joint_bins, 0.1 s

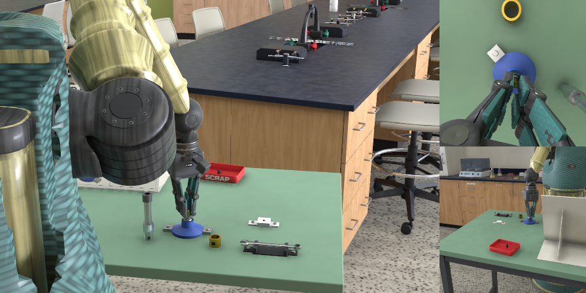R joints 129 -15 -19 120 -114 27 95, 617 -285 923, 0 0 -100, -37 93 0, 9. Torso joints 740. Camera -848 -328 1575, 95 -3 -32, -3 -100 0

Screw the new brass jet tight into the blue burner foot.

128 128 128 128 128 128 128 44 128
